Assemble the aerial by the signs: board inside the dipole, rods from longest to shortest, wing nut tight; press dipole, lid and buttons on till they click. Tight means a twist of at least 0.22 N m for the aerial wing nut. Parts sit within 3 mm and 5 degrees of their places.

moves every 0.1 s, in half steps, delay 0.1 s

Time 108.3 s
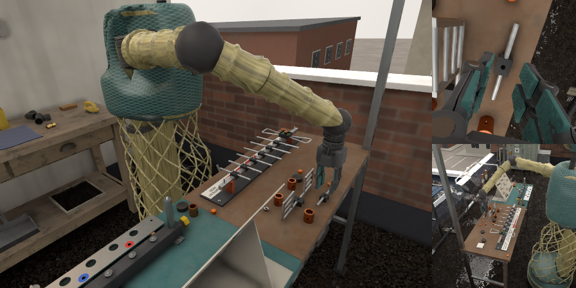C526 R589642441500600500574500433035e489521413

R500498500
hold
hold
hold
R501524501
R499546501500498500500e508528503
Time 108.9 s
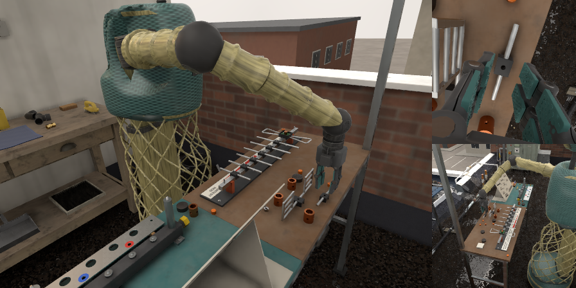C526 R589642441500600500574500433035e489521413

R499548501e508530503
R500534500e506520503
R500516500e504514502
R499504501
hold
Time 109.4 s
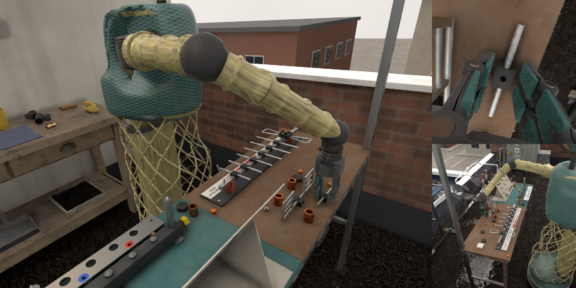C526 R589651441500600500575500434035e491528414

hold
R500500500500500500478
hold
R500498503
hold
